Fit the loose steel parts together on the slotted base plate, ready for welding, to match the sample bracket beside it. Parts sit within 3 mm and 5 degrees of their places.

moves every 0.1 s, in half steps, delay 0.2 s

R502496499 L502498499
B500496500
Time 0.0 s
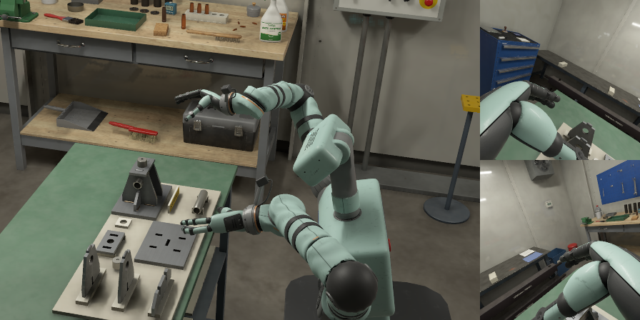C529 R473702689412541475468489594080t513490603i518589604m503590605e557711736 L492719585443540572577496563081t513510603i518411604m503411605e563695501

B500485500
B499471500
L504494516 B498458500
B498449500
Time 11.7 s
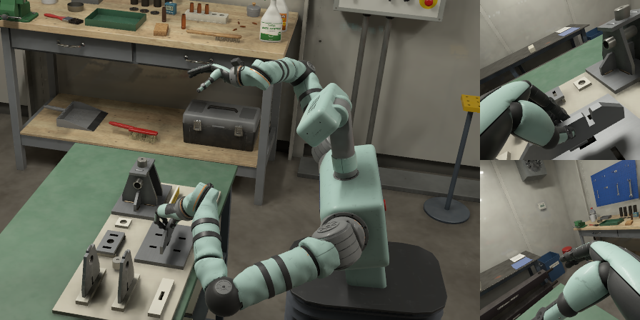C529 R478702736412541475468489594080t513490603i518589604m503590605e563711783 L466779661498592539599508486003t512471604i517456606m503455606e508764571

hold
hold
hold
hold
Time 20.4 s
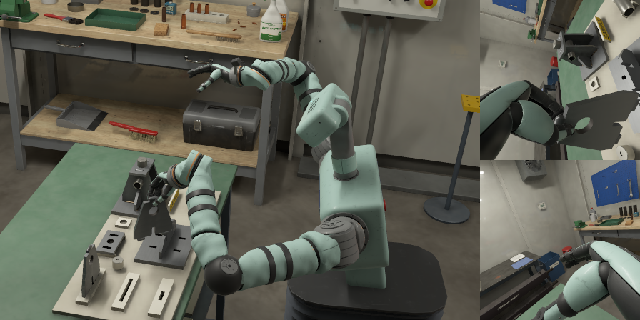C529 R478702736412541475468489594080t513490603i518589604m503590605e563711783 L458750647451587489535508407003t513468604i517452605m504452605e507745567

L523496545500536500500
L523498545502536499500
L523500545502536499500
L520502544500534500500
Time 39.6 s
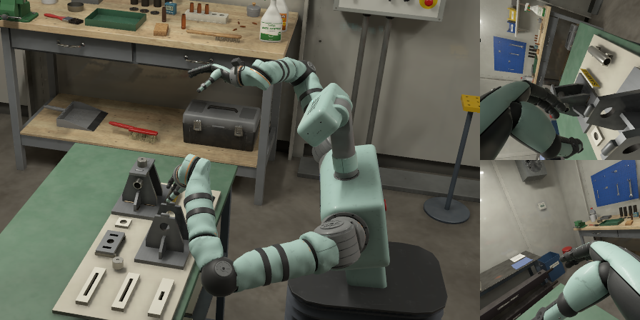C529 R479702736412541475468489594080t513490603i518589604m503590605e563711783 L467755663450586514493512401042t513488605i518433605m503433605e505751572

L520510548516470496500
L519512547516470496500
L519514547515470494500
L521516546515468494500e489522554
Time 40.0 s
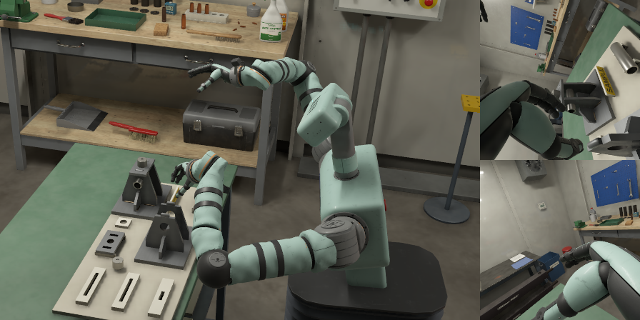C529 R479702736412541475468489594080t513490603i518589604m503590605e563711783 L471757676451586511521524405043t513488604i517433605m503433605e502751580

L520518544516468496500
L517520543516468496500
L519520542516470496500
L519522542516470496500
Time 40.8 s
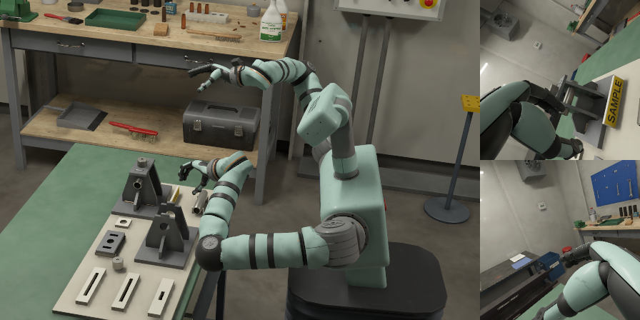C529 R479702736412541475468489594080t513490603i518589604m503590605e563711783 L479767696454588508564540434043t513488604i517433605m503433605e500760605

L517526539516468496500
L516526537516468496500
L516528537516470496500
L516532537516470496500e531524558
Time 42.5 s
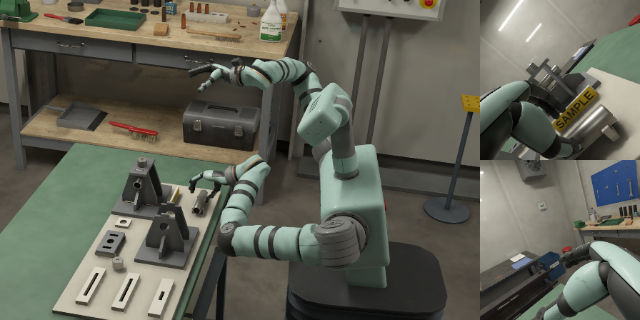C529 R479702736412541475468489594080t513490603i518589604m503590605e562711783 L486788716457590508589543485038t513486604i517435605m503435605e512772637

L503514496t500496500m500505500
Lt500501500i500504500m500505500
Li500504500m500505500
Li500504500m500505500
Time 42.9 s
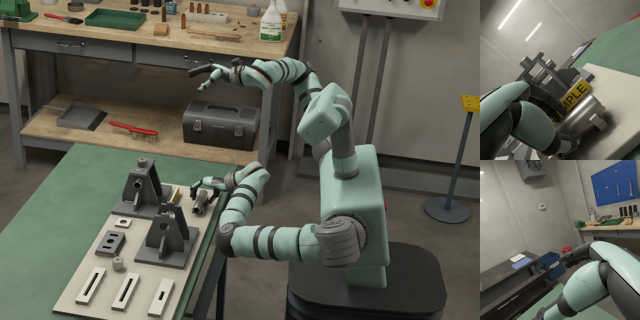C529 R479702736412541475468489594080t513490603i518589604m503590605e562711783 L486793716458590508589543485028t513481605i517441605m503442605e512772636

Li500504500m500499500
Li500504500m500499500
Lt500497500i500501500m500502500
Lt500491499i500504499m500505499
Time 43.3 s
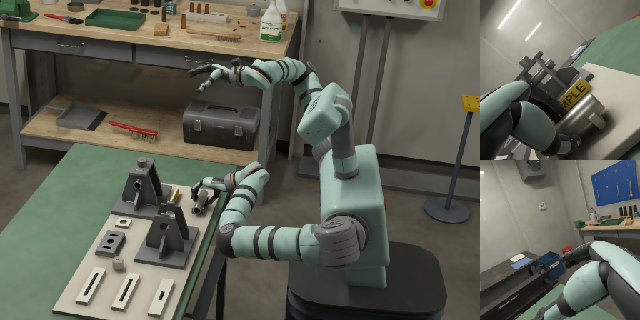C529 R478702736412541475468489594080t513490603i518589604m503590605e562711783 L486793716458590508589543485026t513483605i517445605m503444606e512772636

L503498498t501486497i500508497m500506498
Lt501485496i500509497m500506497
L503494498t501485496i500510497m501508497
L503484498
L503472496
L498456485m500507498
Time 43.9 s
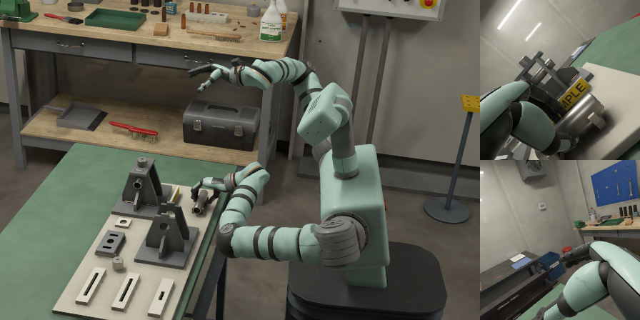C529 R478702736412541475468489594080t513490603i518589604m503590605e562711783 L486793716458590508589543485021t513480604i518446605m503446605e512772636

L494442469e485486481
L488430450e477484467
L482424435e475488456
L478428425e475488447
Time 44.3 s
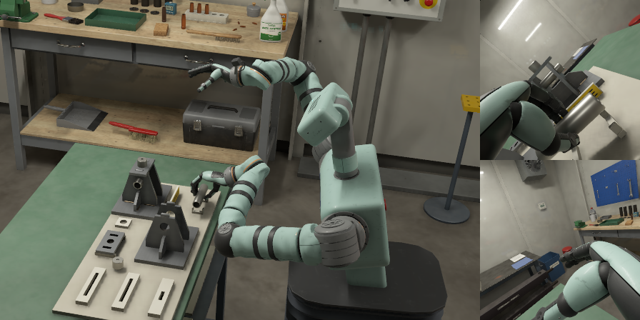C529 R479702736412541475468489594080t513490603i518589604m503590605e562711783 L486785713458590508589543485021t513481604i518447605m504446606e510770634

L478432420e469468437
L476434417e471462432
L475436415e479474434
L474440414e483482434
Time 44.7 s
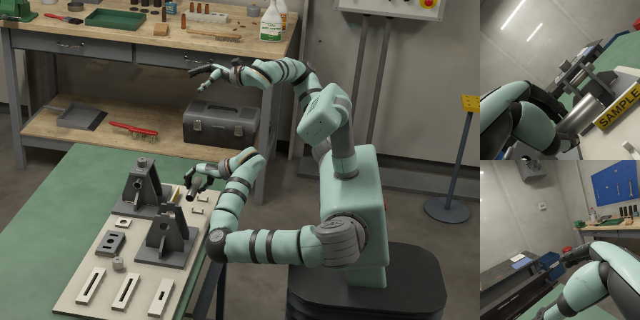C529 R478702736412541475468489594080t513490603i518589604m503590605e562711783 L481770698458590509589543485021t513481604i518447605m504446606e504766622

L476444413e488482429
L474448409
L473452407
L472460406
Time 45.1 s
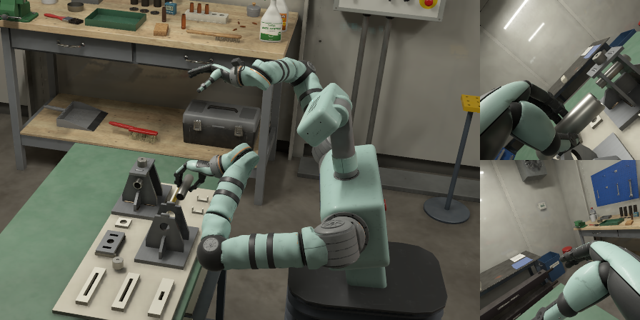C529 R478702736412541475468489594080t513490603i518589604m503590605e563711783 L475758679458590509589543485021t513481604i518447605m504446606e500762607

L470468402
L470486402t502484496
L471506404
L474536418e534552430
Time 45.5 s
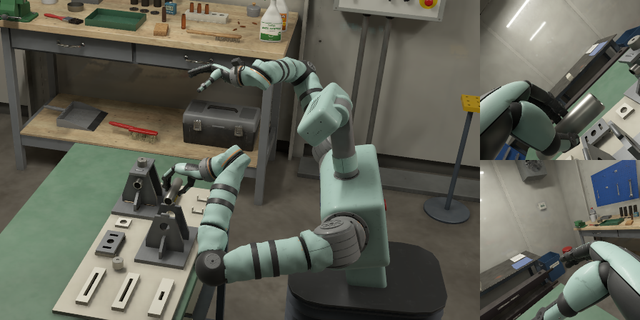C529 R479702736412541475468489594080t513490603i518589604m503590605e563711783 L468749659458590509589543485021t513481604i518447605m504446606e501760589

L481560437498500501500e541574450
L488576463
L496582484
L501572497
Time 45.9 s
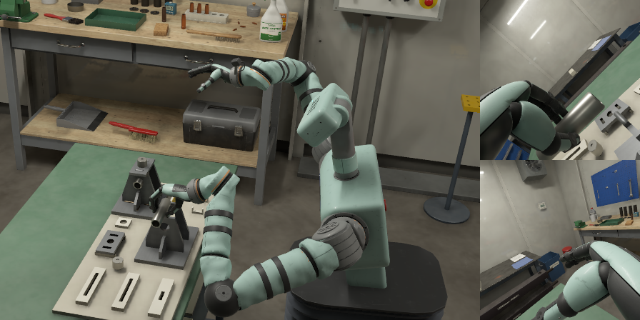C529 R479702736412541475468489594080t513490603i518589604m503590605e563711783 L462757641458590508589543484021t514481604i518447605m504447606e508770573

L504554503
L505536504
L504520503
L503506501
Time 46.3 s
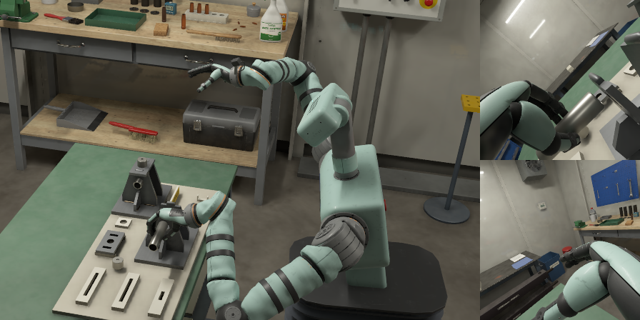C529 R479702736412541475468489594080t513490603i518589604m503590605e563711783 L461773640458590508589543484021t514481604i518447605m504447606e515781569

hold
hold
L504494503
L503494505497502499500
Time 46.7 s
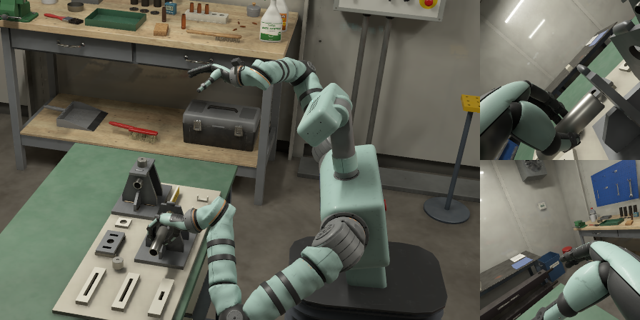C529 R479702736412541475468489594080t513490603i518589604m503590605e563711783 L461776640458590508589543484021t514481604i518447605m504447606e516782569

L502492508496502500500
L501492511
L504494511
L505496509
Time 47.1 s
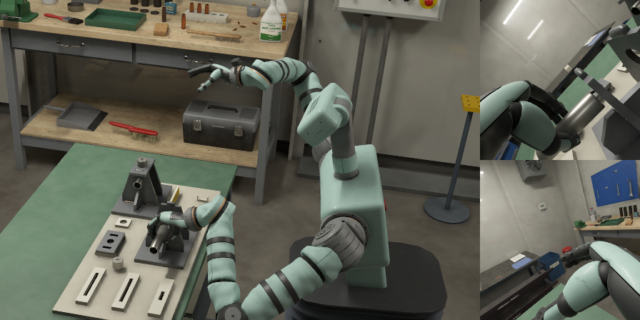C529 R479702736412541475468489594080t513490603i518589604m503590605e563711783 L461776642458590506589543483021t514481604i518447605m504447606e515782570

L505496509
L505496509
L503496510
L503494510
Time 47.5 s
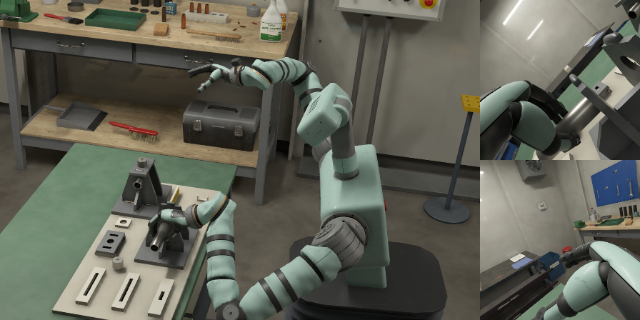C529 R479702736412541475468489594080t513490603i518589604m503590605e563711783 L462776644458590506589543483021t514481604i518447605m504447606e514782573

L505494509
L505496509
L505496509
L505496509
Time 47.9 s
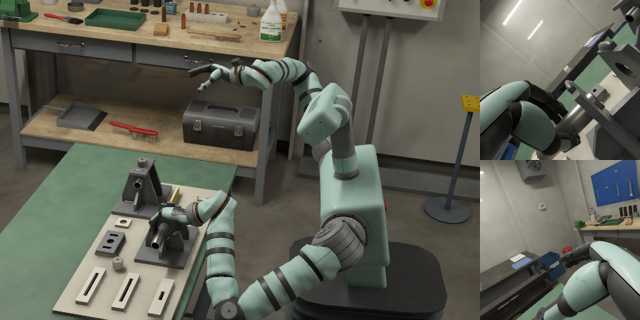C529 R478702736412541475468489594080t513490603i518589604m503590605e563711783 L462776646458590506589543483021t514481604i518447605m504447606e514782575

L505496509
L506496510
L506496510
L505496509
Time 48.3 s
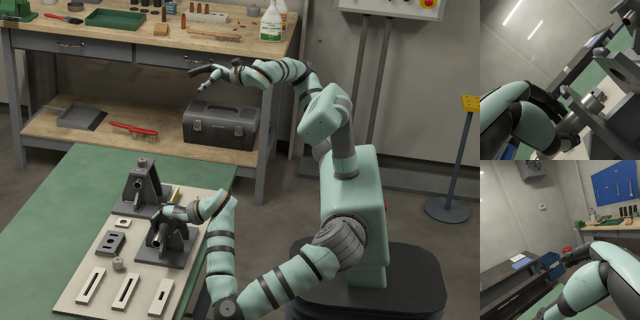C529 R479702736412541475468489594080t513490603i518589604m503590605e563711783 L463776648458590506589543483021t514481604i518447605m504447606e513783577

L504496507
hold
hold
hold
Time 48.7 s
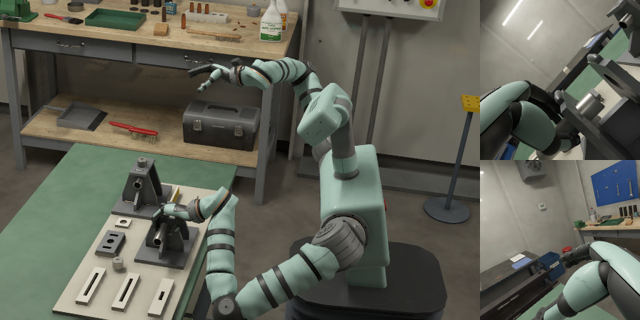C529 R479702736412541475468489594080t513490603i518589604m503590605e563711783 L463776651458590506589543483021t514481604i518447605m504447606e512783579

hold
L502496499t500487497i499507498m500505498
L502498499t500495499i500503499m500502499
L503498496505502497500t500501500i500499500m500499500
L502498492513504495500t500501500m500499500
L499500487523508492500t500501500i500498500m500498500
L499500482529510491500t500502500i500498500m500497500e523506455
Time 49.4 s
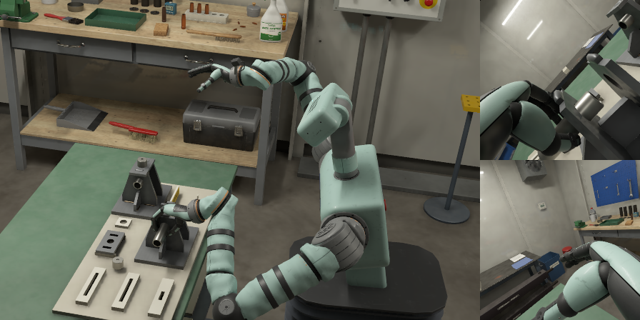C529 R479702736412541475468489594080t513490603i518589604m503590605e563711783 L463776650459591508589542483023t514482605i518446605m503446606e513783579

L498500480534510490500t500505500i500494500m500494500e526508453
L498502480534510488500t500506500i500491500m500490500e532514459
L496502481533510489500t499503500e533518465
L497500483534510490500t499500500
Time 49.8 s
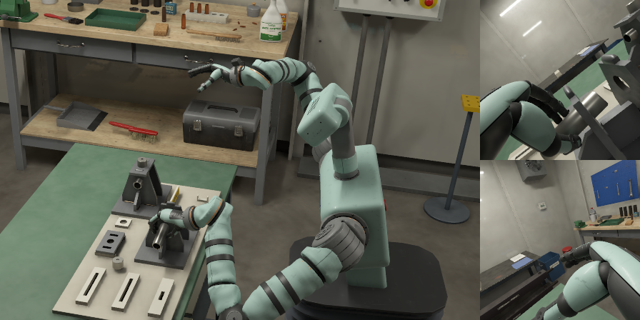C529 R479702736412541475468489594080t513490603i518589604m503590605e563711783 L463777648466589529591539485029t513484605i518443605m503443606e517785570

L499502482534510490500
L499502482533510489500
L497504483533510489500
L497504483534510488500
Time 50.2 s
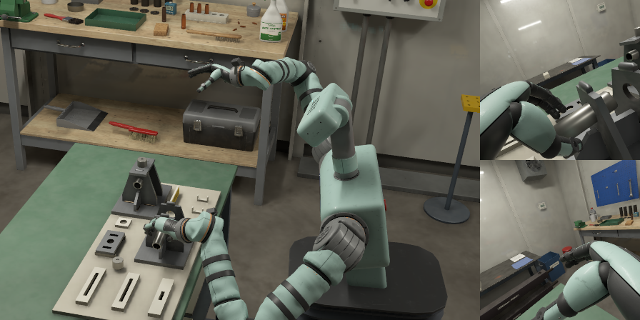C529 R479702736412541475468489594080t513490603i518589604m503590605e563711783 L462777645477582553593534487039t513487605i518435605m503435606e525789563

L497504483534510488500
L497504483534510490500
L498504485534510490500
L498504485533510489500
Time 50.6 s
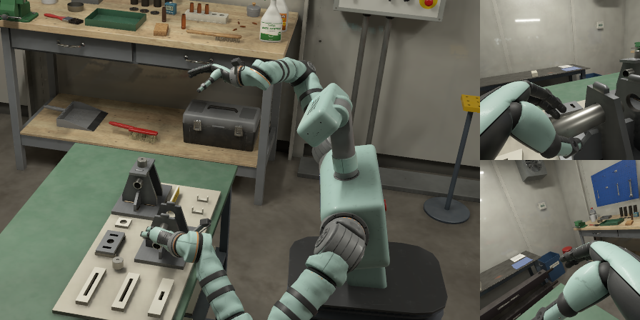C529 R479702736412541475468489594080t513490603i518589604m503590605e563711783 L462778642488569571595529488039t513487605i518435605m503434606e532793559

L497504486533510489500
L498506488533510489500
L499504489525508491500
L501500493518504495500
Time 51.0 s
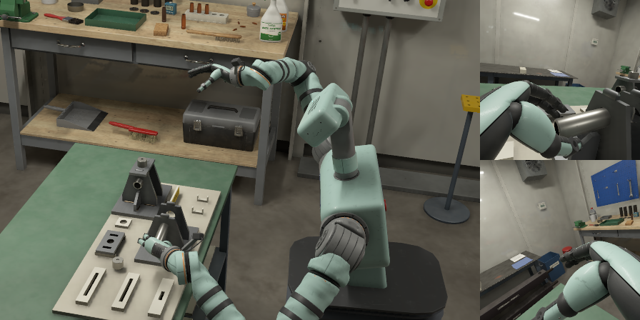C529 R479702736412541475468489594080t513490603i518589604m503590605e563711783 L461779639500547588596524487039t513487605i518435605m503434606e537796557

L503498496510502497500
hold
hold
hold
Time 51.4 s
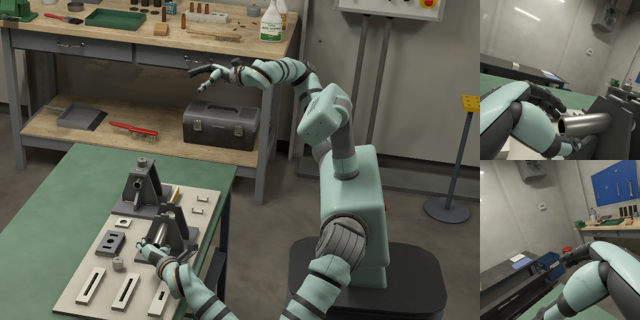C529 R479702736412541475468489594080t513490603i518589604m503590605e562711783 L461780638506534594597521486039t513487605i518435605m503434606e539799558

L501498502502502499500t500494500i500505500m500506499
L500500500503504501500
L500498500t500494500i500505500m500506500
Lt500495500i500505500m500505500
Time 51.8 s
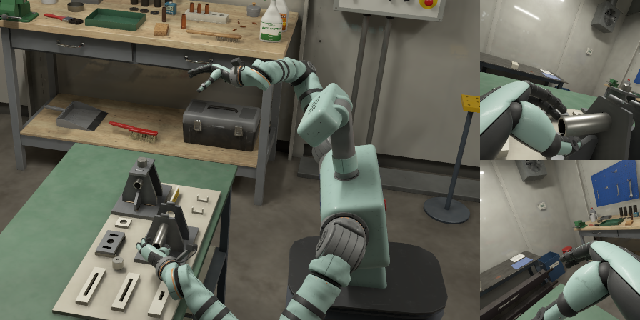C529 R479702736412541475468489594080t513490603i518589604m503590605e562711783 L461780638507533594597520485034t513484605i518438605m503437605e539799559

Lt500496500i500505500m500505500
Lt500501500i500505500m500505500
Lt500499500i500501500m500501500
Lt501493498i500503499m500501499
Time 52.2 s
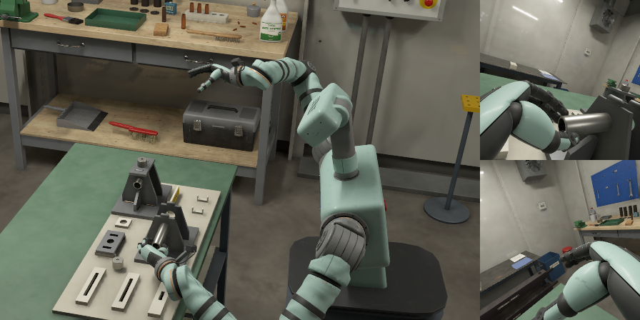C529 R479702736412541475468489594080t513490603i518589604m503590605e562711783 L460780638508532594597521485024t513479605i518443605m503443605e539799559

Lt501486497i500505499m500502499
Lt501483495i499508497m500504498
Lt501485496
L502498499i499509497m500506498
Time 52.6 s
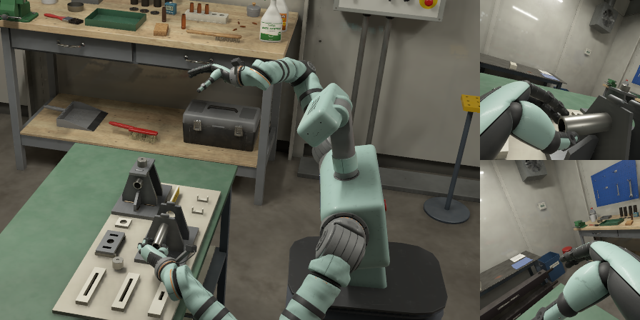C529 R479702736412541475468489594080t513490603i518589604m503590605e562711783 L460780638508532594597521485021t513478604i518444605m503444605e539799559

hold
hold
L503494501496500500500
L504488503488498502500
L506482506480498505500
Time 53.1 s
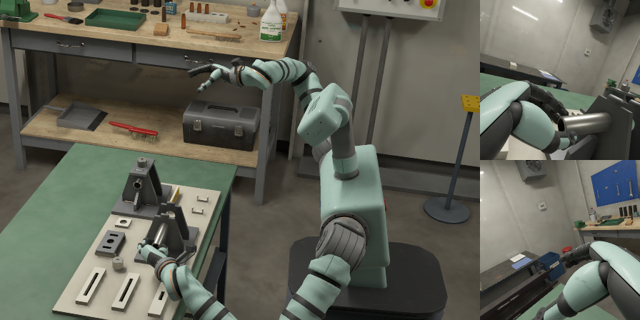C529 R479702736412541475468489594080t513490603i518589604m503590605e562711783 L460780638508532594597521485020t513477604i517445605m503444605e539799559

L508478509477498504500e476470490
L506484515483498503500
L506490519492498502500
L507494521496500500500
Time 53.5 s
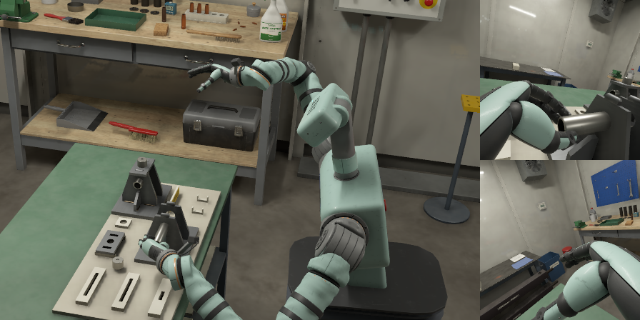C529 R478702736412541475468489594080t513490603i518589604m503590605e562711783 L461778639506545589596521483020t512477604i517445605m503444605e536794556

L505496518
L503498510500500500500
hold
L503496501
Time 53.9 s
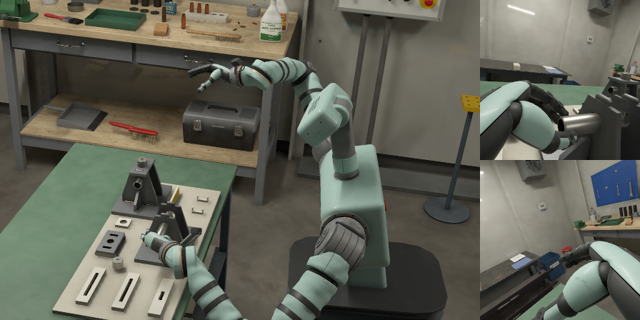C529 R479702736412541475468489594080t513490603i518589604m503590605e562711783 L462777643505549587596521483020t512477604i517445605m503444605e533793558

hold
hold
L505496504497498502500
L507494508494496501500
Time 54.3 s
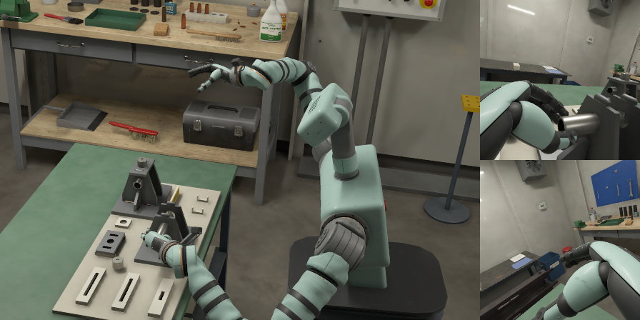C529 R479702736412541475468489594080t513490603i518589604m503590605e563711783 L462777643505549587596521483020t512477604i517445605m503444605e533793558

L506494510496498500500
L504496511
L504498511
L503498510
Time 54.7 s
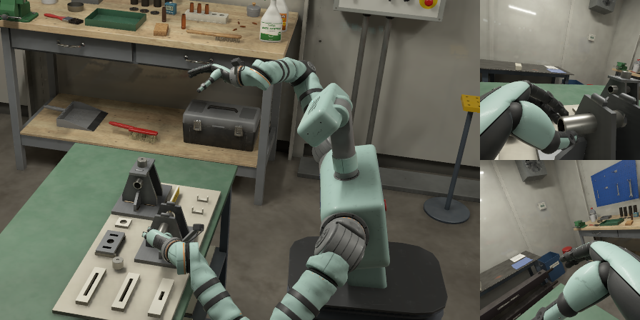C529 R479702736412541475468489594080t513490603i518589604m503590605e563711783 L462777645503551586596521484020t512477604i517445605m503444605e532793558

L503498510
L504498511
L506496510
L505496509
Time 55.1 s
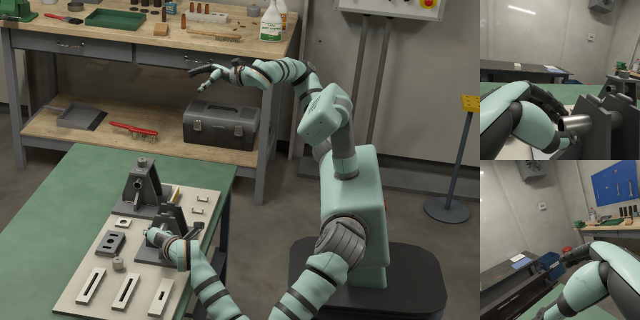C529 R479702736412541475468489594080t513490603i518589604m503590605e562711783 L463777647503551586596521484020t512477604i517445605m503444605e531793560

L503498510498500501500
L503498510
L504496511
L504496511
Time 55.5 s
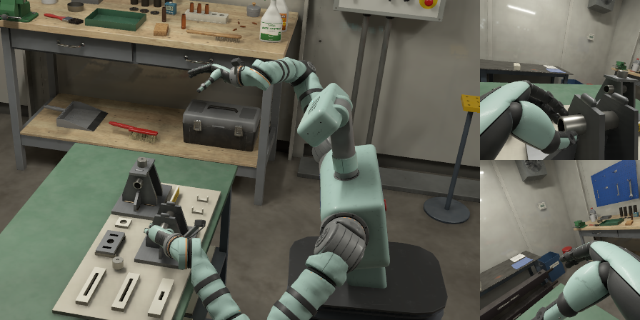C529 R479702736412541475468489594080t513490603i518589604m503590605e562711783 L463777649503552586596521484020t513477604i517445605m503444605e531793561

L503498510
L504498507
hold
hold
